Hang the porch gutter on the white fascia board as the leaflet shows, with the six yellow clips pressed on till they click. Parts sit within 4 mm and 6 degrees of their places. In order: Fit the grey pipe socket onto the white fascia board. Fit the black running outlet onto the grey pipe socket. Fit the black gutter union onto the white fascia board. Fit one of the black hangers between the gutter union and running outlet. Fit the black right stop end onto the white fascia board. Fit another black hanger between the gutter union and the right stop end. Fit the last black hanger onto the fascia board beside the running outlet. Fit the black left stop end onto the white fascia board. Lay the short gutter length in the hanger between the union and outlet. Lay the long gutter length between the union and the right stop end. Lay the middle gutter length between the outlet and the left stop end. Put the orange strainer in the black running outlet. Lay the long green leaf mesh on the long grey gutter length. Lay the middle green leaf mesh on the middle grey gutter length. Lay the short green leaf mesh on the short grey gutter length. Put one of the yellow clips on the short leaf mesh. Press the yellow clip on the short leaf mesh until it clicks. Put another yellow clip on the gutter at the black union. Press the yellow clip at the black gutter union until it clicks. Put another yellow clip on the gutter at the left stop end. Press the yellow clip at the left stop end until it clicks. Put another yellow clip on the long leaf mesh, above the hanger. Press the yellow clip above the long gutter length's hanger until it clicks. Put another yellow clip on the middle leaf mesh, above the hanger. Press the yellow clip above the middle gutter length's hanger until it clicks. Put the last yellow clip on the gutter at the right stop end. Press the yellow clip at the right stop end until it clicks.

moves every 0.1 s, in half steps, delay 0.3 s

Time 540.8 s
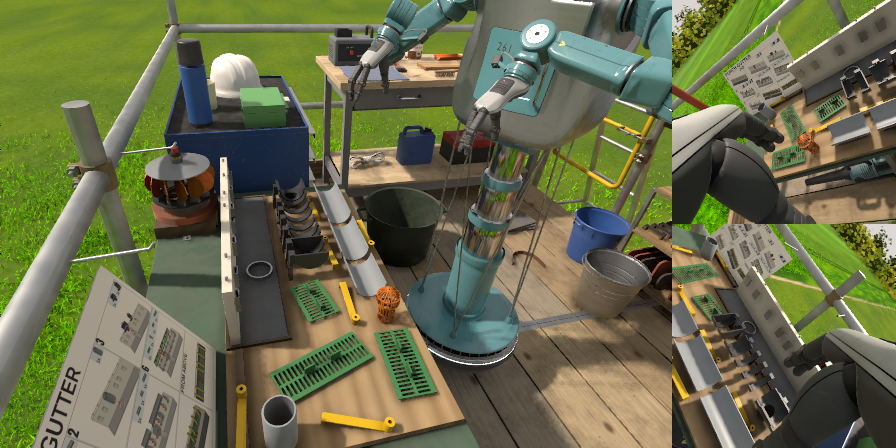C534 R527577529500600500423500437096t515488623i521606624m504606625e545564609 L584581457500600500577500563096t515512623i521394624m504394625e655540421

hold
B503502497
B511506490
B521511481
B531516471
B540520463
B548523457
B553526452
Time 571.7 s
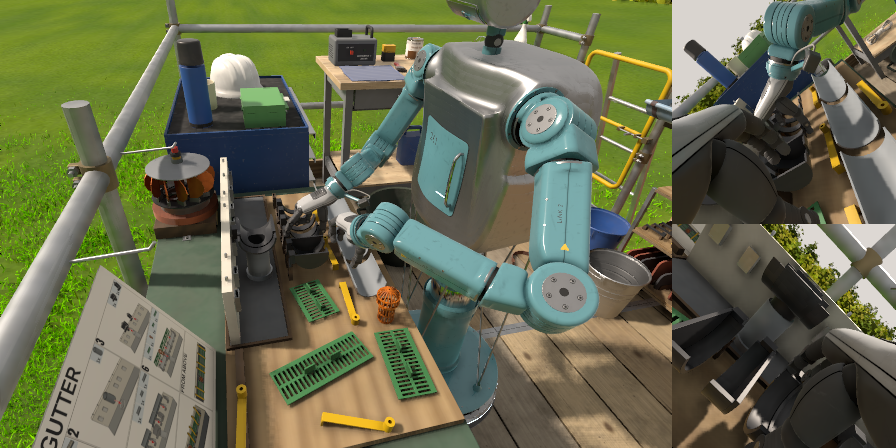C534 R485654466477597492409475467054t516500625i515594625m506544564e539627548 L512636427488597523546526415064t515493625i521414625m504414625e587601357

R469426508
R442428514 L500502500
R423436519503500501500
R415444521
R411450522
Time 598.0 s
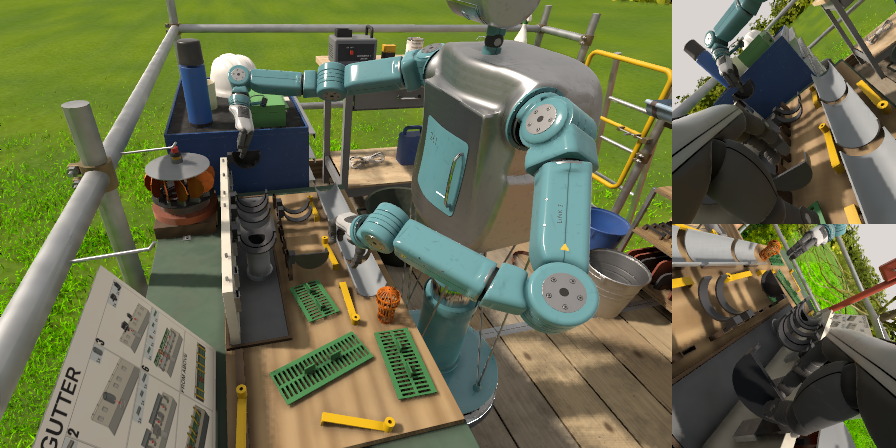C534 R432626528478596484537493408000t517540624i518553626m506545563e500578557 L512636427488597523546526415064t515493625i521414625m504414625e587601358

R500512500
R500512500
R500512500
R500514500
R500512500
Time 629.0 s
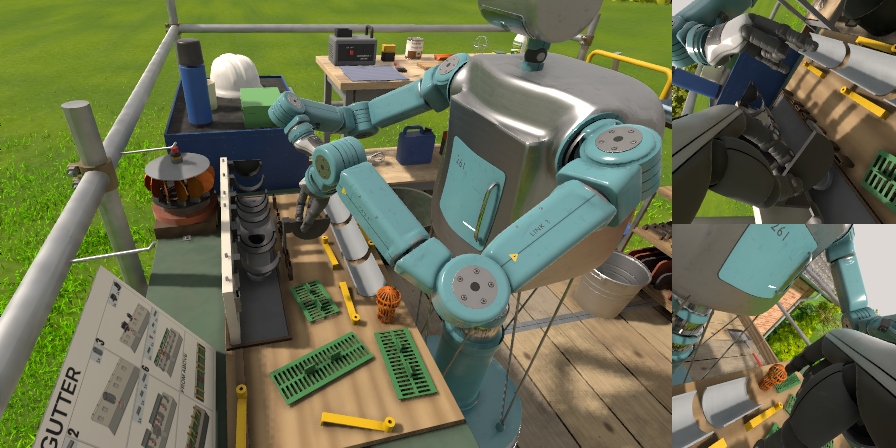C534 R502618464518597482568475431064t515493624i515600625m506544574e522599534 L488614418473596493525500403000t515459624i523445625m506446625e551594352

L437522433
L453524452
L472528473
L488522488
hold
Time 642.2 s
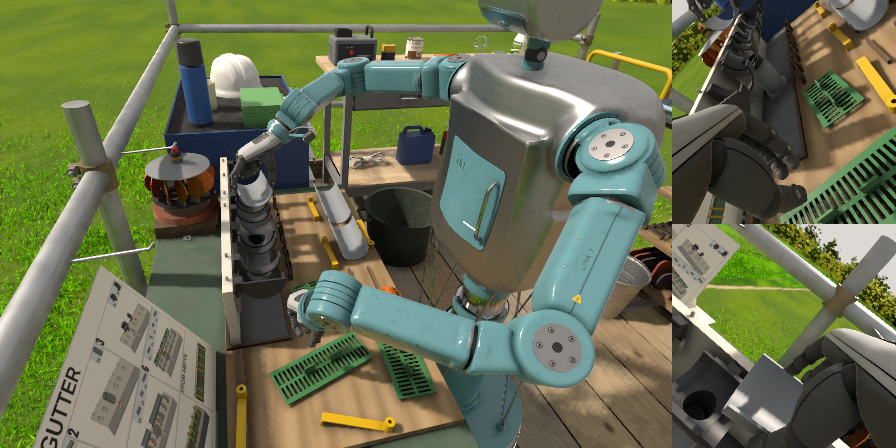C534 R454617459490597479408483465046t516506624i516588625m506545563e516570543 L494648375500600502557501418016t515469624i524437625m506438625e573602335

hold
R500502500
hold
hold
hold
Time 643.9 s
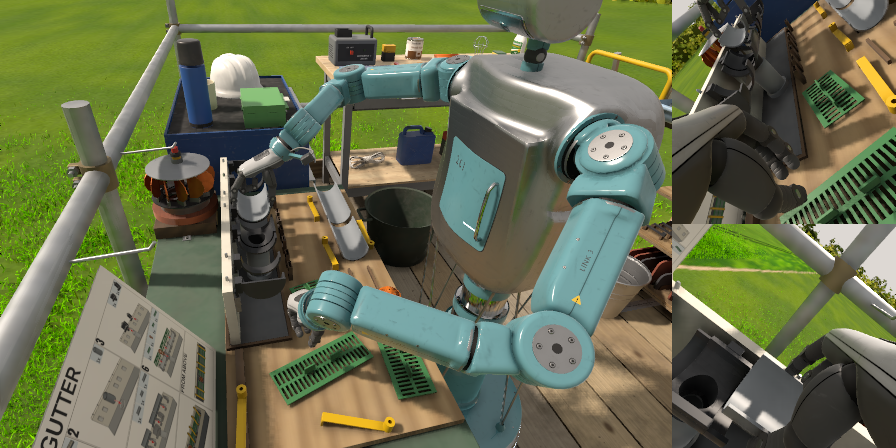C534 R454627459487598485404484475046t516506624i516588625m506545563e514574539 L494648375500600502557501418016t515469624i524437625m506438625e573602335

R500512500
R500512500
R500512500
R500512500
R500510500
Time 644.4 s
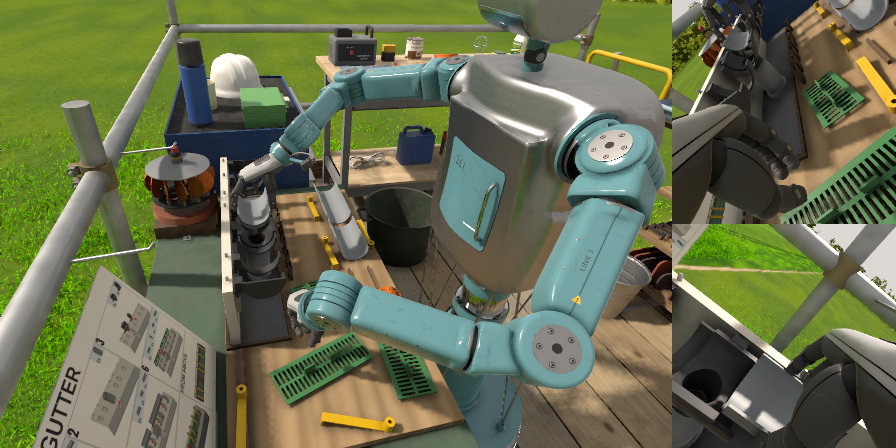C534 R454630459487598485404484475046t516506624i516588625m506545563e514576539 L494648375500600502557501418016t515469624i524437625m506438625e573602335

R500510500
R500512500
R500512500
R500512500
R500510500
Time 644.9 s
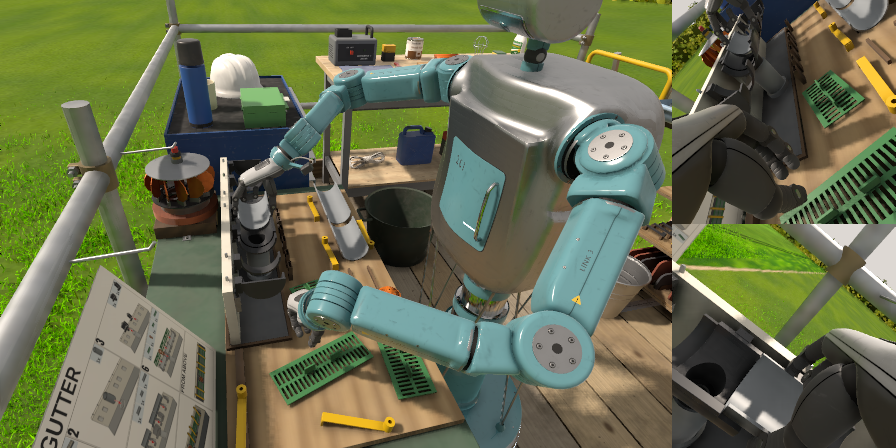C534 R454633459487598485404484475046t516506624i516588625m506545563e514577538 L494648375500600502557501418016t515469624i524437625m506438625e573602335

R500506500
hold
R500504500
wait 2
Rt500513500i500488500
Rt500502500i500498500
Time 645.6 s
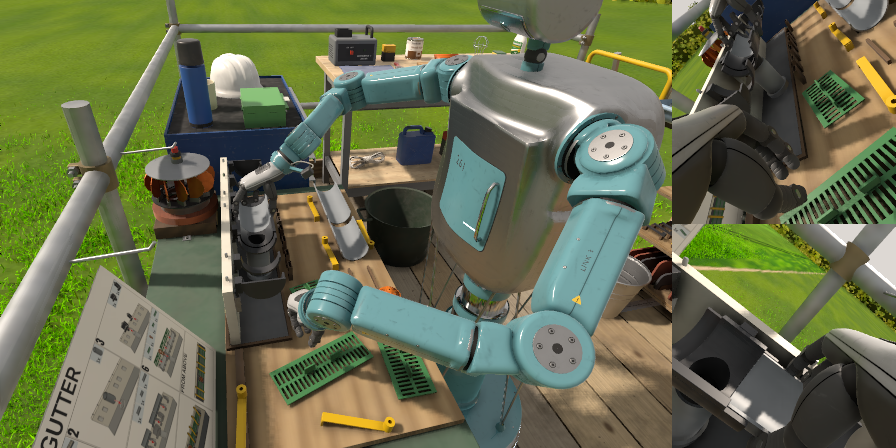C534 R454635459487598485405483475045t516506624i516588625m506545563e514579538 L494648375500600502557501418016t515469624i524437625m506438625e573602335

R501504502t500499500i500501500
Rt500499500i500501500
Rt500498500i500501500
Rt500497500i500502500
Rt500493500i500507500m500499503
Rt500490500i500511500m500499507
Rt500493500i500508500m500498507
Ri500502500m500500506
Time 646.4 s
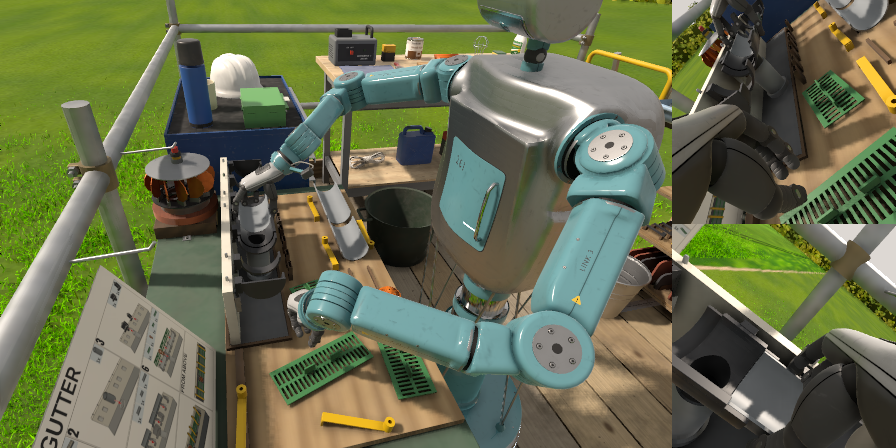C534 R454636459487598485404484475050t516503624i516591625m506545563e515579538 L494648375500600502557501418016t515469624i524437625m506438625e573602335

Rm500500505
R500498500
R502498499
R503500501i499502499
R503500501
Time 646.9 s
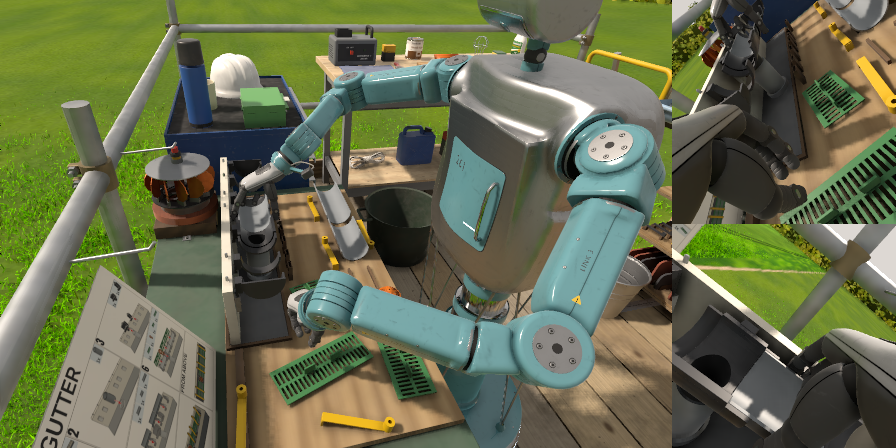C534 R454636459487598485404484475062t515494624i516599626m506543572e515579538 L494648375500600502557501418016t515469624i524437625m506438625e573602335

Ri499500500
R503500501i500500501m500500501
hold
R503494501
R502474499
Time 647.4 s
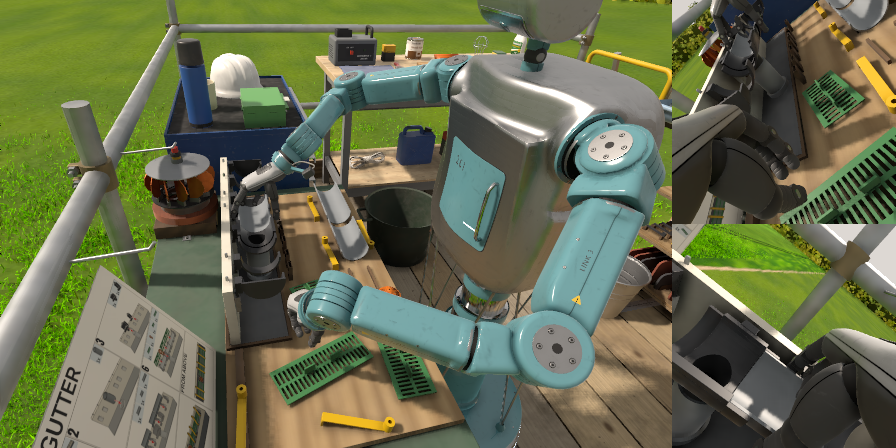C534 R454636459487598485405484475063t515494624i515601625m506543574e515579539 L494648375500600502557501418016t515469624i524437625m506438625e573602335

R503456512
R507448543503500501500e516464539
R513460574e534464562
R524484593503500501500e550474572
R535510601504500500500e559482574
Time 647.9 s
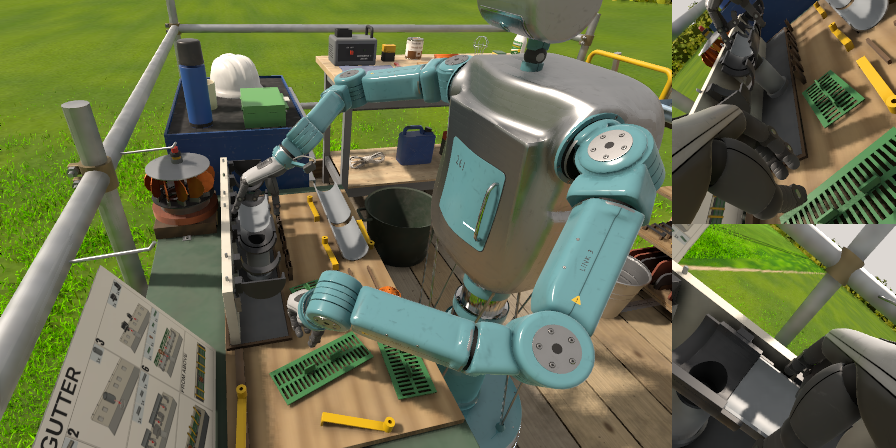C534 R455631460487598485405484475062t515494624i515599626m506543575e515577540 L494648375500600502557501418016t515469624i524437625m506438625e573602335

R541520600504500500500
R539520583503500501500
R523512544
R506504513
hold
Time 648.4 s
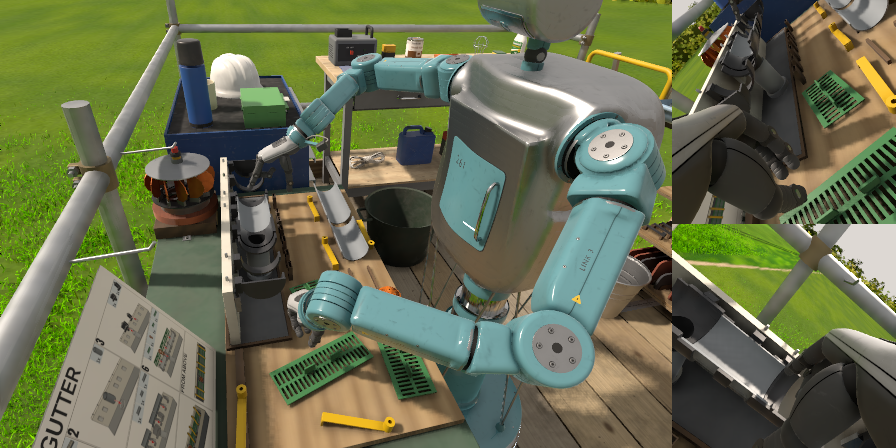C534 R462628484486598488405483475062t515494624i515598626m506543575e529570558 L494648375500600502557501418016t515469624i524437625m506438625e573602335

hold
R500500500
hold
hold
Re504516500
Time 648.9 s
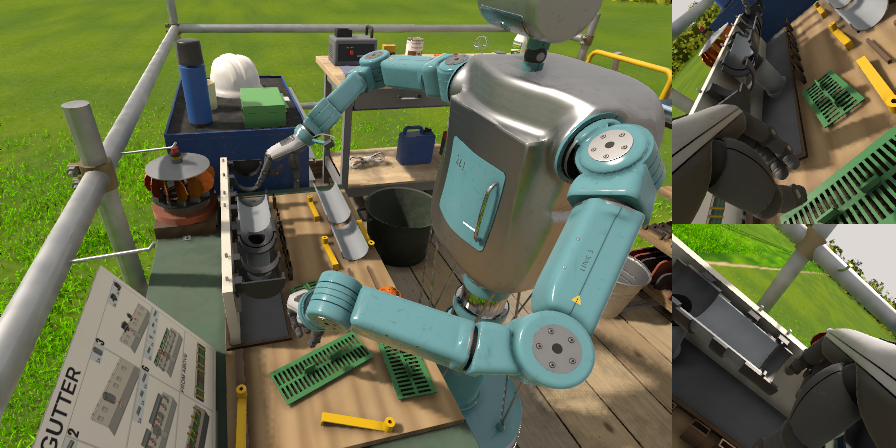C534 R465629490486598489405483475062t515494624i515598626m506543575e533569562 L494648375500600502557501418016t515469624i524437625m506438625e573602335

Re509530500
Re508530498
Re508530498
Re510534498
Re512536497
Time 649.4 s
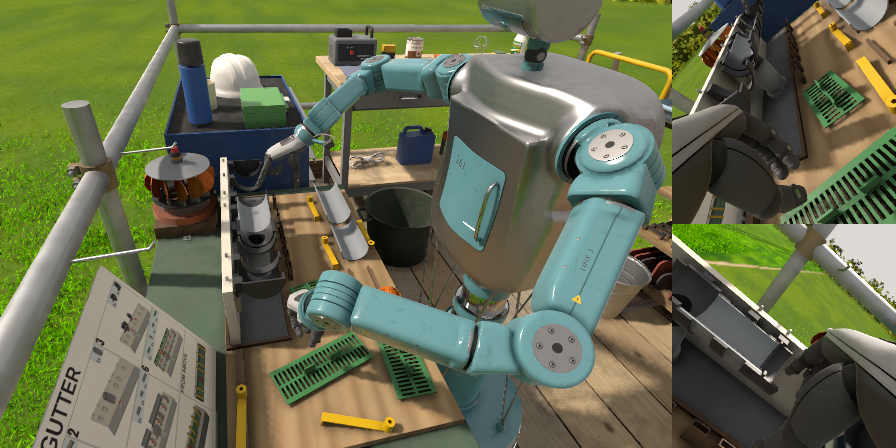C534 R465629490486598489405483475062t515494624i515598626m506543575e534572562 L494648375500600502557501418016t515469624i524437625m506438625e573602335

Re511536495
Re512540492
Re513544490
Re514548487
Re515550484
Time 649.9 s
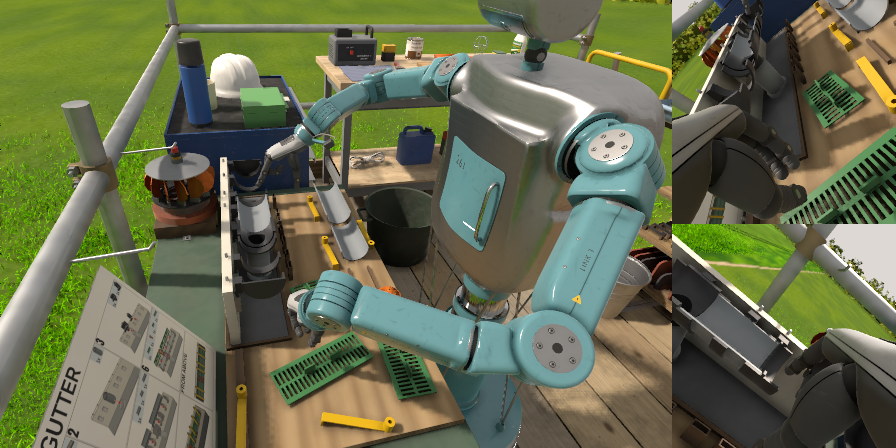C534 R465629490486598489405483475062t515494624i515598626m506543575e537581562 L494648375500600502557501418016t515469624i524437625m506438625e573602335

Re517556479
Re518562472
Re519566465
Re520566457
Re514550464
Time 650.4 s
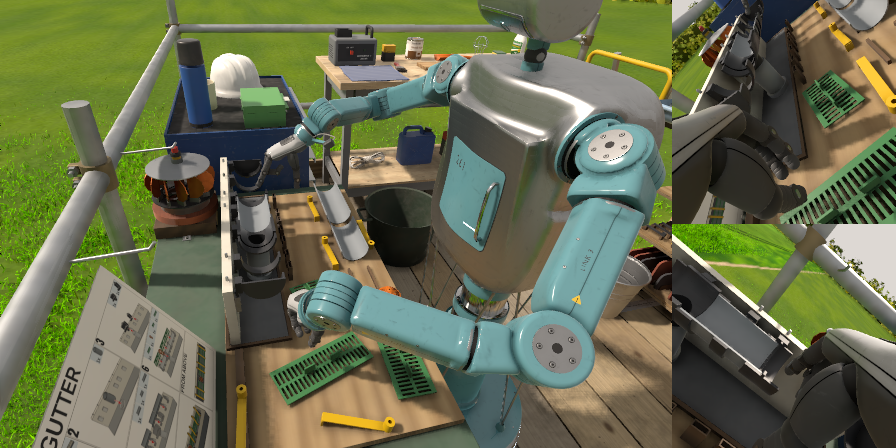C534 R465629490486598488405483475062t515494624i515598626m506543575e541594558 L494648375500600502557501418016t515469624i524437625m506438625e573602335

hold
hold
hold
R524508537503502501500
R549520574504504503500
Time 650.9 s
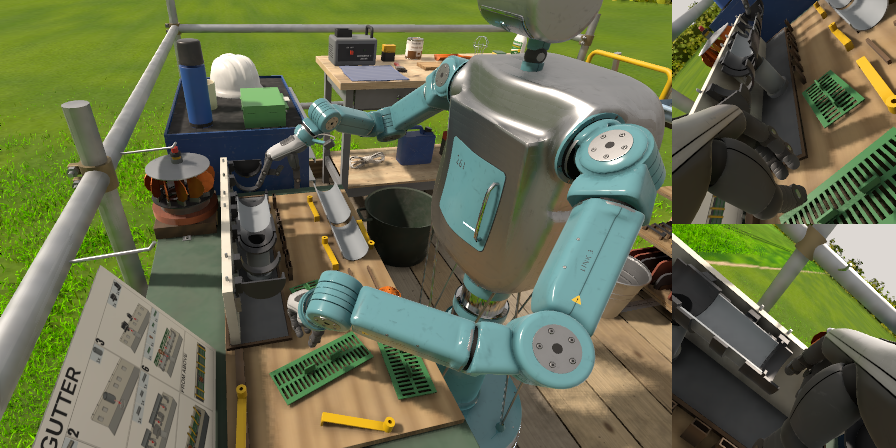C534 R465629490486598489405483475062t515494624i515598626m506543575e545607551 L494648375500600502557501418016t515469624i524437625m506438625e573602335

R564526587504502503500
R566528584505500502500e594456564
R569530580e600462548
R571534579504500500500
R573538578
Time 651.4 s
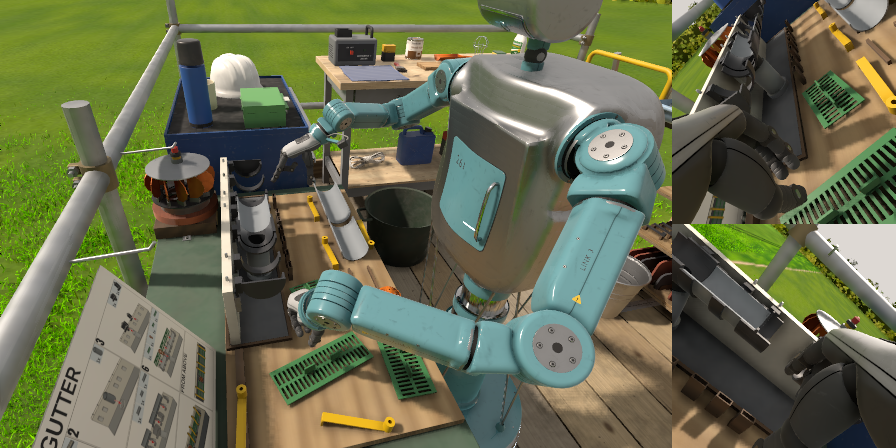C534 R475633504484598491405482476062t515494624i515598626m506543575e557601561 L494647376500600502557501418016t515469624i524437625m506438625e573602335

R572540577504502500500
R566542568504502500500
R557542555504502500500
R537542536
R518536518
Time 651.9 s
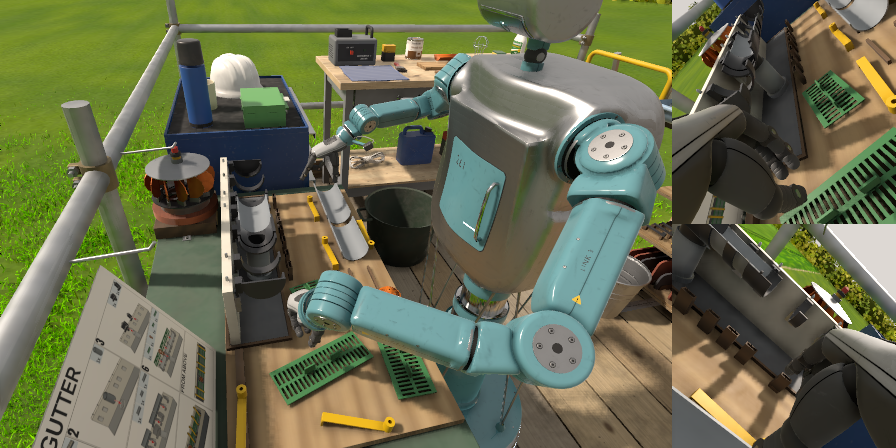C534 R494642525482598494405482476062t515494624i515598626m506543575e586594569 L494648375500600502557501418016t515469624i524437625m506438625e573602335

R505522506502500499500
R503508501
hold
hold
hold
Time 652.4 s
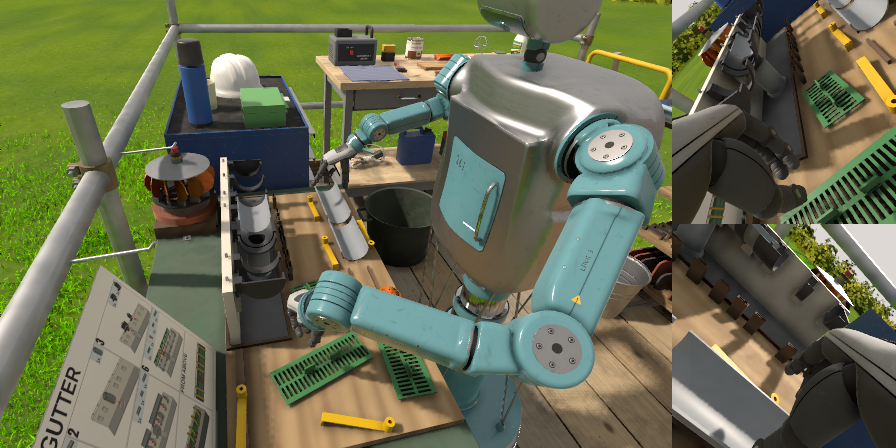C534 R500651531482598496405482476062t515494624i515598626m506543575e597593567 L494648375500600502557501418016t515469624i524437625m506438625e573602335

R498512501
R499524503
R499530503499498498500
R500532500
R500532500
R500528500
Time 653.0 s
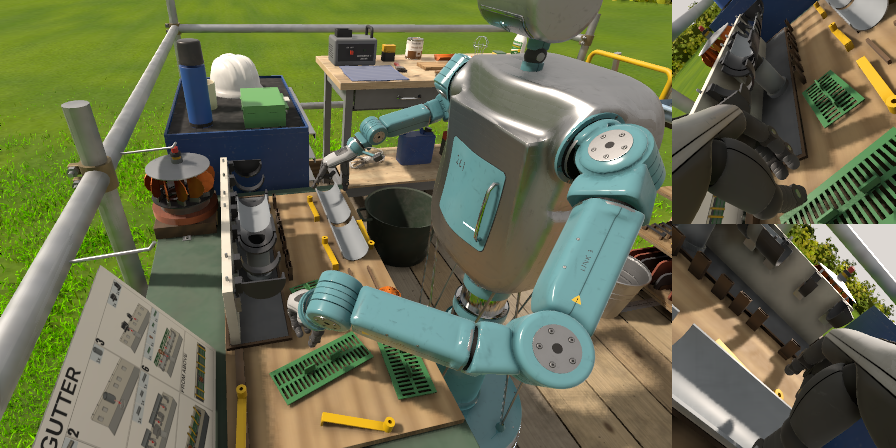C534 R501654532483598496405482476062t515494624i515598626m506543575e597594567 L494648375500600502557501418016t515469624i524437625m506438625e573602335

R500522500
R500518500
hold
hold
hold
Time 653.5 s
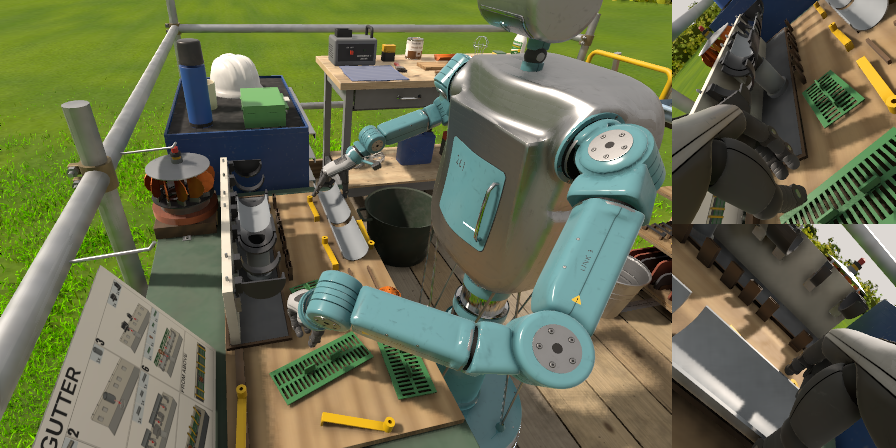C534 R500661532483599496405483475062t515494624i515598626m506543575e596597565 L494648375500600502557501418016t515469624i524437625m506438625e573602335

R502502499t499506500i500499499
R502504499
Rt500505500i500500499
Rt500505500i500506499
Rt500505500i500507498
Rt500505500i500507498
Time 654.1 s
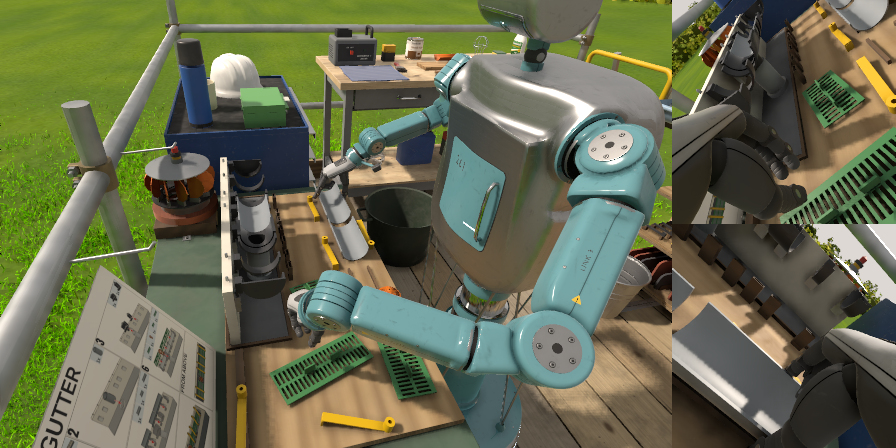C534 R500662531483598496405483475055t515499624i515595627m506543575e596597565 L494648375500600502557501418016t515469624i524437625m506438625e573602335

Rt500505500
Rt500503500i500501500m500500499
Rt500508500i500494501m500500498
Rt501515500i501486503m500500497
Rt501519499i501483502m500500497
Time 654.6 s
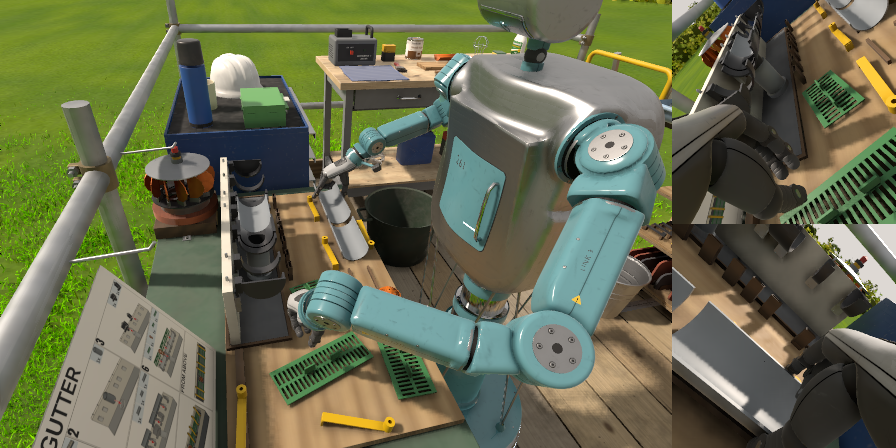C534 R501662532483599496405483475051t515505624i515599626m506543575e596597565 L494648375500600502557501418016t515469624i524437625m506438625e573602335

Rm500500497
Rt501519498i500482501m500500497
Rt500521498i500484501m500500497
Rt500521499m500500497
R500488500i501486501m500500497
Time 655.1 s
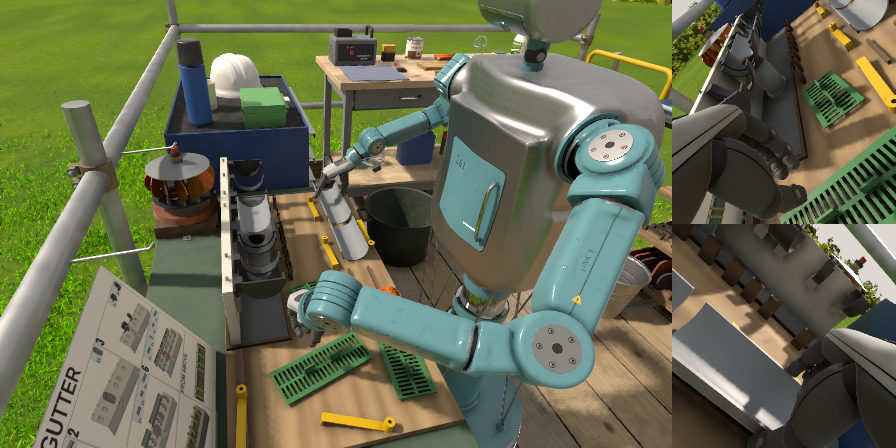C534 R501662531483598496405483475047t516507624i515594627m506543570e596597565 L494648375500600502557501418016t515469624i524437625m506438625e573602335

R497466499
R482442495m500500497
R460426486
R441422477497500499500
R430426474i500487501m500501498
